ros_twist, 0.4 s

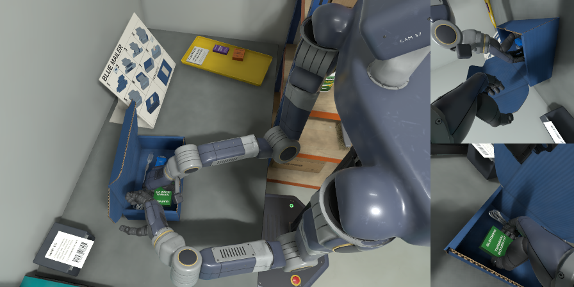R 499 26 822, -7 0 -100, 100 6 -7, 57, tips 16 10 125, 21 83 125, 4 82 125, -13 82 122, -27 79 109. L 548 154 972, 94 -9 -32, 10 100 0, 59, tips 15 -10 125, 21 -84 125, 4 -84 125, -13 -85 122, -27 -87 109. Base. Camera 302 390 1760, 3 -52 -85, -100 -8 1

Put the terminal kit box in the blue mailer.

right_twist: {linear: {x: 0.002, y: -0.015, z: 0.112}, angular: {x: 0.00, y: 0.00, z: 0.00}}
right_gripper: {position: 0.078}
right_thumb: {thumb_x: -0.001, thumb_y: -0.032, thumb_z: 0.000}
right_index: {index_x: 0.000, index_y: 0.031, index_z: 0.000}
right_middle: {middle_x: 0.000, middle_y: 0.030, middle_z: 0.000}
right_ring: {ring_x: 0.000, ring_y: 0.033, ring_z: 0.000}
right_little: {little_x: 0.000, little_y: 0.040, little_z: -0.007}
left_twist: {linear: {x: 0.000, y: 0.000, z: 0.000}, angular: {x: 0.00, y: 0.00, z: 0.00}}
left_gripper: {position: 0.059}
left_thumb: {thumb_x: 0.000, thumb_y: 0.000, thumb_z: 0.000}
left_index: {index_x: 0.000, index_y: 0.000, index_z: 0.000}
left_middle: {middle_x: 0.000, middle_y: 0.000, middle_z: 0.000}
left_ring: {ring_x: 0.000, ring_y: 0.000, ring_z: 0.000}
left_little: {little_x: 0.000, little_y: 0.000, little_z: 0.000}
cmd_vel: {linear: {x: 0.000, y: 0.000}, angular: {z: 0.000}}
